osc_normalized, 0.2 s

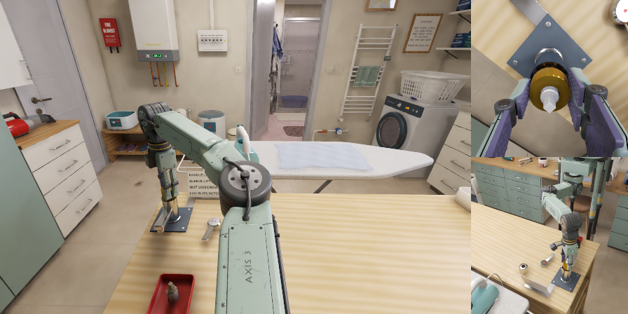R 828 235 131, -1 0 -100, -73 -68 1, 41. Camera 247 1 546, 89 2 -45, 2 -100 0

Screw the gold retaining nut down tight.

[0.002, -0.001, 0.000, -0.003, 0.002, -0.001, -0.04]
